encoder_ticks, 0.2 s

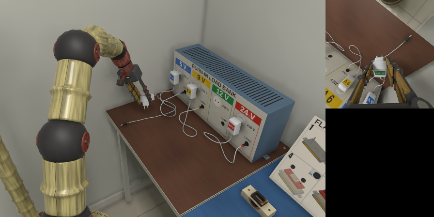R joints -44 26 15 80 -26 57 29, 594 403 147, 32 -20 -92, -43 84 -33, 42. Torso joints 151. Base. Camera -22 -417 883, 53 59 -62, 75 -66 1
1548,2339,2216,2953,1751,2695,2375,42,151,0,0,2048

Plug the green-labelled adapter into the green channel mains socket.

1568,2299,2229,3009,1649,2686,2195,30,151,0,0,2048
